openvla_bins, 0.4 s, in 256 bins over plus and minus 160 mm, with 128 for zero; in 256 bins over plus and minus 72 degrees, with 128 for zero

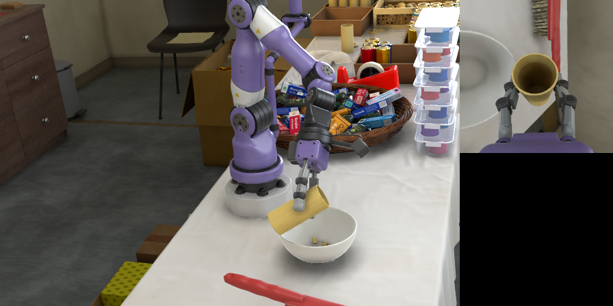R 133 97 1155, -17 94 -28, -44 -33 -84, 43. Camera 722, -10 -90 -42

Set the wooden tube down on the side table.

154 102 151 123 157 107 85
